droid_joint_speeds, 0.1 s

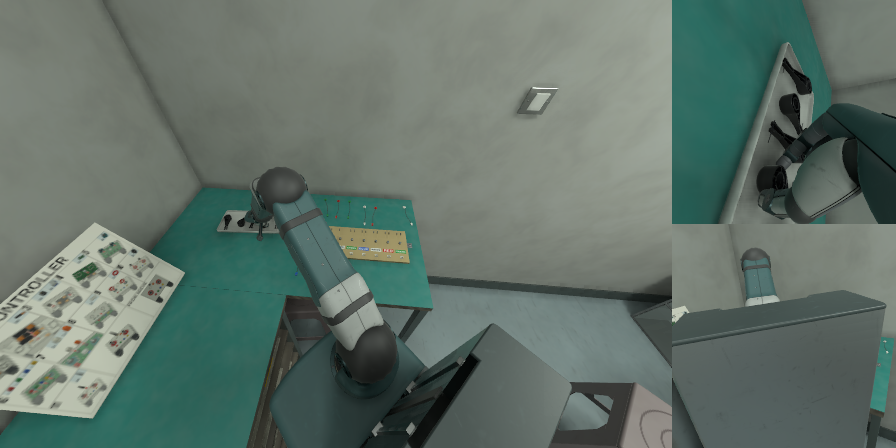R joints 4 51 90 -6 -42, 737 -61 25, 22 -42 -88, 88 47 0, 13, tips 15 27 124, 15 67 125, 6 44 71. Torso joints 618. Base. Head -40 47. Camera 2 122 750, 53 -44 -73, -64 -77 0

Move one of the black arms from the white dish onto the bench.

[0.01, -0.08, 0.03, 0.05, 0.00, 1.00, 0.000, 0.000, 0.000, 0.000, 0.000, 0.000, 0.000, 0.000, 0.000, 0.001, 0.000, 0.000, 0.00, 0.00, 0.00]
